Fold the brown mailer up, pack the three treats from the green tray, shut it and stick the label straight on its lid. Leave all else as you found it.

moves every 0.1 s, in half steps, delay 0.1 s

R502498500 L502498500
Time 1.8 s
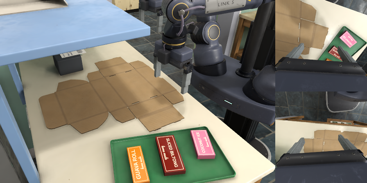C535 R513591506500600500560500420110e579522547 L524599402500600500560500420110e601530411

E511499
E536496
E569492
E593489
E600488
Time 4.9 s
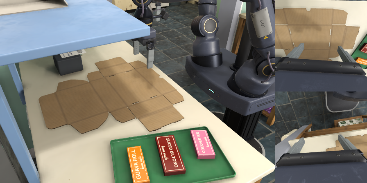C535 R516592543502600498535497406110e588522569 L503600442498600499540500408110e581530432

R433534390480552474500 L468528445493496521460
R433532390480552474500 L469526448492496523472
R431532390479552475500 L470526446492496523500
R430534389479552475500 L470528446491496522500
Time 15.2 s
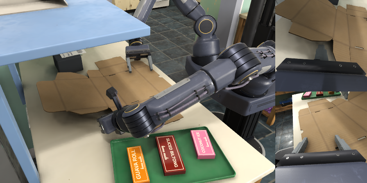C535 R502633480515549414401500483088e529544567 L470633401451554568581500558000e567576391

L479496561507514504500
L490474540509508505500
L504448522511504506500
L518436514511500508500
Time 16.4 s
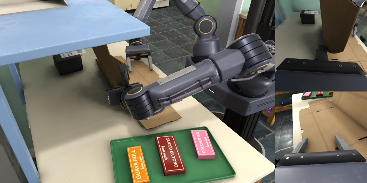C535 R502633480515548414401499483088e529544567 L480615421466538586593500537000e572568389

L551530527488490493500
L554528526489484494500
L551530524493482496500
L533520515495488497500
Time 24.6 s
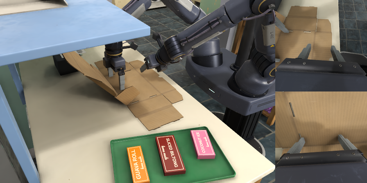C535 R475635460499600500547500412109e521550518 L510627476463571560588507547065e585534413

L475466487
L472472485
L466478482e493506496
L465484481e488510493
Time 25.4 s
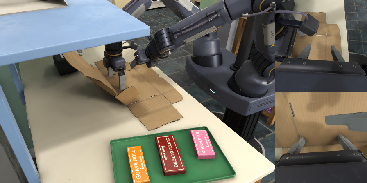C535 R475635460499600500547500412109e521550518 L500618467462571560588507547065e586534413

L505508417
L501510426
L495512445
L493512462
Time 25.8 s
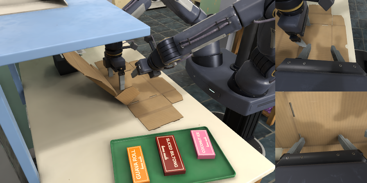C535 R475635460499600500547500412109e521550518 L502620450462571560588507547065e589536407

L503492481
L522456496
R503524504 L549440505500500500460
R503518504 L572452509500500500460
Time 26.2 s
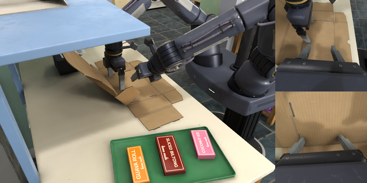C535 R475635460499600500547500412109e521550518 L502618445462571560588507547065e591535406

R504516502 L587476507502500501460
L589496502504502502500
L587514494506502501500
L583530487511502501500
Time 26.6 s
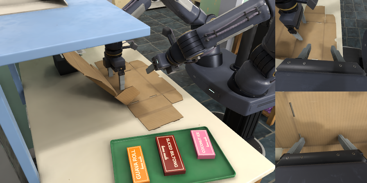C535 R475635460500600500547500412109e521550518 L518611446461570560588508547065e607528408

L580540481513500500500
L578544480515500501500
L571546476515502501460
L560548473517502502460
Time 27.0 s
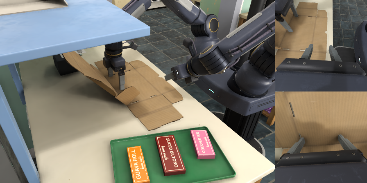C535 R475635460500600500547500412109e521550518 L535619442461564566588504548045e615528405

L528552465517502502470
L487554455514500503500
L469542461511500501500
L479522480
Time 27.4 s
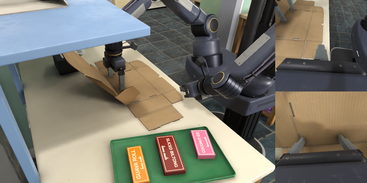C535 R475635460499600500547500412109e521550518 L541629435460555573588501547000e612535396

hold
hold
hold
L539478494496500500540
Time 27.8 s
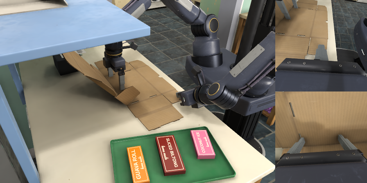C535 R475635460499600500547500412109e521550518 L538632432460553575588500547000e608538393

L572456492489500499540
L556430523485500499540
L510424559486500497540
L461448588488500496540
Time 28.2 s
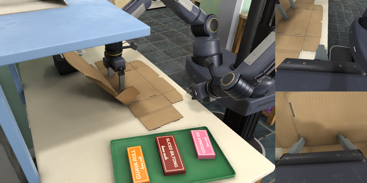C535 R475635460499600500547500412109e521550518 L547624433460558571588502548000e619530402

L433484598490500497540
L421508599489500499536
L419514598489500499500
L417514599488500498500
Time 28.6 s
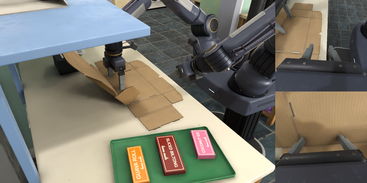C535 R475635460500600500547500412109e521550518 L536618451462565566588504547057e615527407

L418518600489500499500
L427536597491498500500
L439554586
R504518502 L460560558497498501500
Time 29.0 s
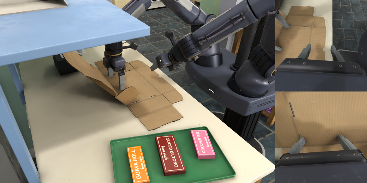C535 R475635460499600500547500412109e521550518 L520623471463570561588507547064e596530411

R504522502 L483548523
R504524502 L495532502
R504526502 L494518495500500500500
L487508491
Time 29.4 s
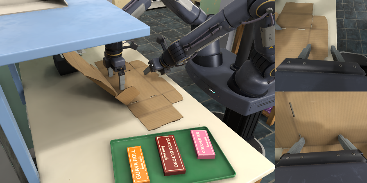C535 R475635460499600500547500412109e521550518 L515633478462570560588507547064e583537411

R503528504 L481502488
L480502487
L487500495
L488496493
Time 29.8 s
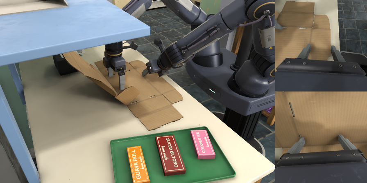C535 R475635460499600500547500412109e521550518 L513633477464570561589506546066e581538412

L488492493
L488484493
L488480493
L486476493
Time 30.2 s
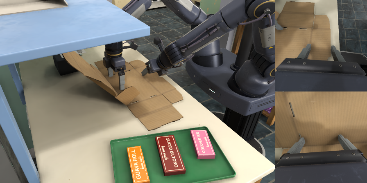C535 R475635460499600500547500412109e521550518 L513632477464571561589506546066e582537413

L484474492
L479468489
L475466487
L470464484
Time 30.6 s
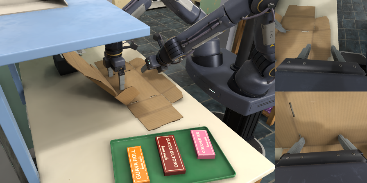C535 R475635460499600499547500412109e521550518 L512628477464571561589506546066e585534415

L465464481
L460468477
L467474485
L466480482
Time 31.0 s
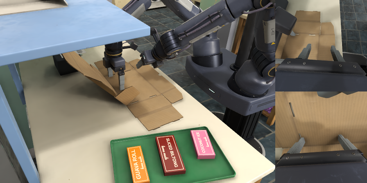C535 R475635460499600500547500412109e521550518 L506621473463571560588507547064e586532417

L466486478
L481496458e499510481
L499502436
L511506420
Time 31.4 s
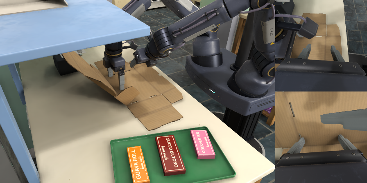C535 R475635460499600500547500412109e521550518 L500618468462571560588507547064e585533416

L511506415
L503510420
L497512433
L493512453
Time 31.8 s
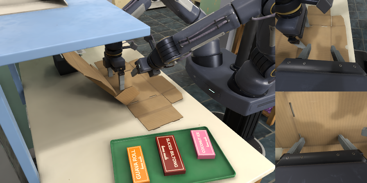C535 R475635460499600500547500412109e521550518 L501619452462570560588507547064e588535409

L494506472
L514474491
R504526505 L538444502500500500460
R504522505 L562442507500500500460
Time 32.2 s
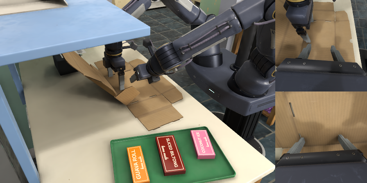C535 R475635460499600500547500412109e521550518 L501619445462570560588507547064e589536407

R505516503 L578466507500500500460
L587488503502500501500
L589504499504500500460
L586522491509502500460
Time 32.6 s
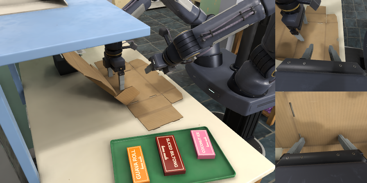C535 R475635460499600500547500412109e521550518 L516611446461570560588508547043e604528410

L580536485512502502472
L578542480514502503500
L576544479515502501500
L566546474515502501500
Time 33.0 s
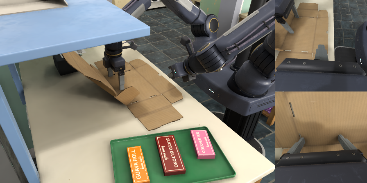C535 R475635460499600500547500412109e521550518 L533618443461564566588505547000e614527407

L548552469515500501500
L507552461515500501500
L473550457514502503500
L471532469508502502500
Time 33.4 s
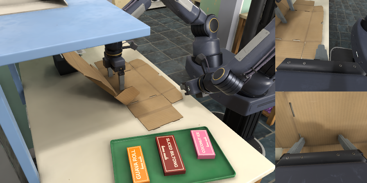C535 R475635460499600500547500412109e521550518 L541627436460556572588501548000e612532400

hold
hold
L501500503
hold
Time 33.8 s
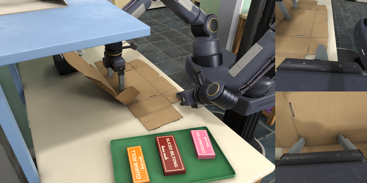C535 R475635460499600500547500412109e521550518 L538632432460553575588500547000e607537395

hold
L499500502
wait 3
L541482495496500500540
L573458493490500497540
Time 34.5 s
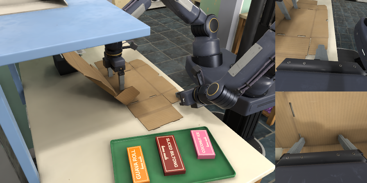C535 R475635460499600500547500412109e521550518 L538631432460553575588500547000e606537395

L555430520486498497540
L508422558486500497540
L462444586488500498540
L435476599488500498540
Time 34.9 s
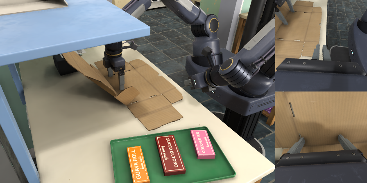C535 R475635460499600500547500412109e521550518 L545618438461561569588503547016e620527407

L420500600490500497540
L418506601489500499500
L418508601489500499500
L419510598489500499500
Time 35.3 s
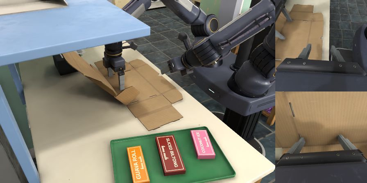C535 R475635460499600500547500412109e521550518 L529618459462567564588505547064e611527409

L425528596491498500500
L437550589
R505518503 L465558558497498501500
R505522503 L486550522
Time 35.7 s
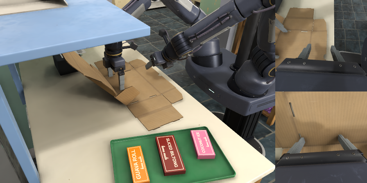C535 R475635460499600500547500412109e521550518 L515625477462570560588507547064e591530415

R505524503 L493532501500500500500
R505526503 L492518494
L487510491
R505528503 L484504492
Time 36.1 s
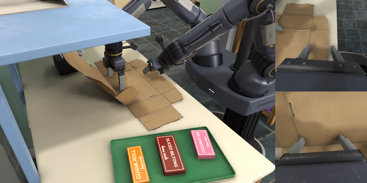C535 R475635460499600500547500412109e521550518 L514631478463571560588507547064e584535414

L482492491
L481480490
L475470487
L472466485
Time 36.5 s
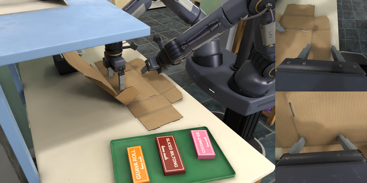C535 R475635460499600499547500412109e521550518 L512629477465571561589505545066e583535415

L468464483
L464466479
L458468476
L453474473
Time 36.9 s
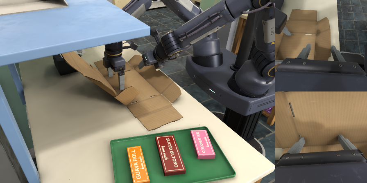C535 R475635460499600499547500412109e521550518 L508622475465571562589505545066e586532418

L451482472
L455490470
L474496455
L494500434e511506470
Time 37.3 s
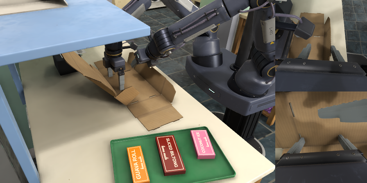C535 R475635460499600499547500412109e521550518 L500618470464571561589506546064e584533418

L506504415
L507508409
L502510415
L497512424
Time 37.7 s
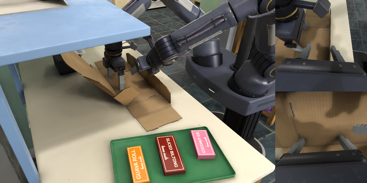C535 R475635460499600499546500411109e521550518 L501619455463570561588506547064e587534412

L491512443
L493506462
L511476483
R505526507 L535446494497500501460
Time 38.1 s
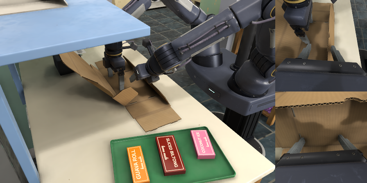C535 R475635459499600499546500411109e521550517 L500621446463570561588506547064e587536408

R505522507 L562442503497500501460
R506516505 L579462505499500502460
L590486504502500501500
L591502498504500500500
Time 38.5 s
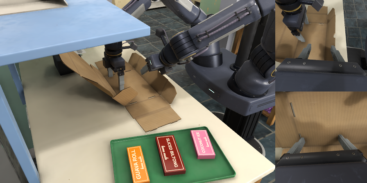C535 R475635459499600500546500411109e521550517 L513612446462570560588508547057e600529410

L586520491509502500460
L581534484513502500465
L578544480515502501500
L574544480514502503500
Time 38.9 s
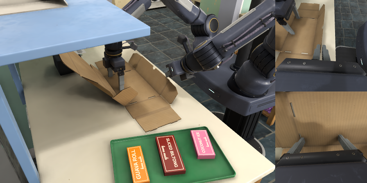C535 R475635459499600499546500411109e521550518 L530616443461566565588505547000e612527409

L565548475516500504500
L545550470517500502500
L507554461515502501500
L473548457512502502500
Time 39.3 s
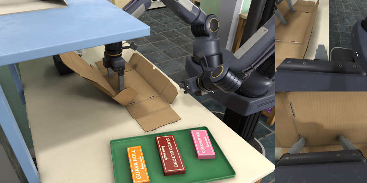C535 R475635459499600499546500411109e521550518 L542627437460557572588502547000e613530403

L472532472
hold
L499500502500500500500
hold
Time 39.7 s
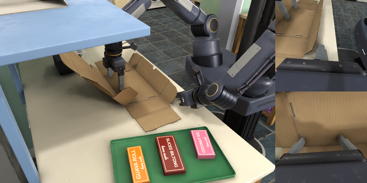C535 R475635459499600499546500411109e521550518 L537632432460553575588500547000e605537396

hold
L482492484500502500500
L464486465
L451482461500504500500
L450478470
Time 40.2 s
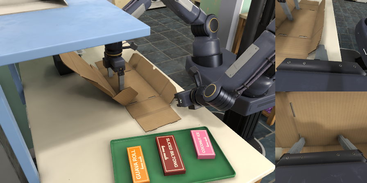C535 R475635459499600499546500411109e521550518 L534631429461553575589500546000e603538395

L444474486
L443472502
L442476519
L445484532
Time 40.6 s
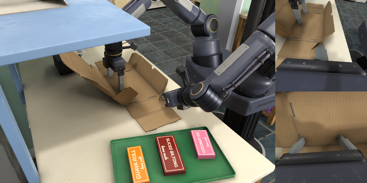C535 R475635459499600499546500411109e521550518 L523626425462553576590500544000e598539395

L452494545
L459500553
L473510560
L485518562
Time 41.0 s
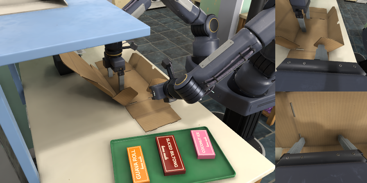C535 R475635459499600500546500411109e521550518 L513624433462553576590500545000e592541397

L499528563
L507530556
L508522536
L503506511
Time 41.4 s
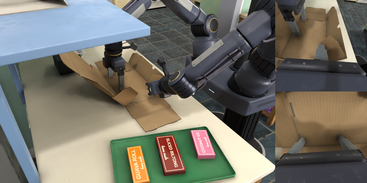C535 R475635459499600499546500411109e521550518 L511629445462553576589500545000e588542398

L495486470
L491472439
L499468420
L510472424496504500540
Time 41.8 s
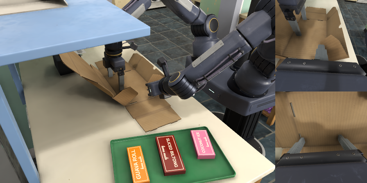C535 R475635459499600499546500411109e521550518 L511628440462553576589500545000e589542398

L517476437477518509540
L521478452458536516540
L523480465446546521540
L523482465443546522540
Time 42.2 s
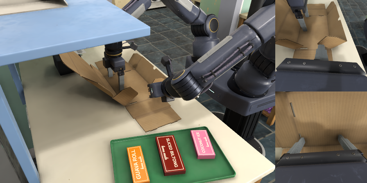C535 R475635459499600499546500411109e521550518 L513623427468562572594511533000e593539399

L521482464443546522540
L519482460444546520536
L518482462444546520500
L516484461444546520500
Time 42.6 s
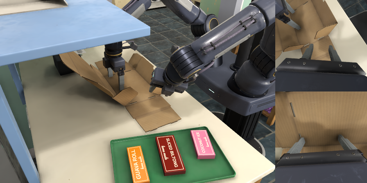C535 R475635459499600499546500411109e521550518 L518619419477582552595531493057e598533405

L509492462444546520500
L502502458444546520500
L495512459443546522500
L490518459443546522500
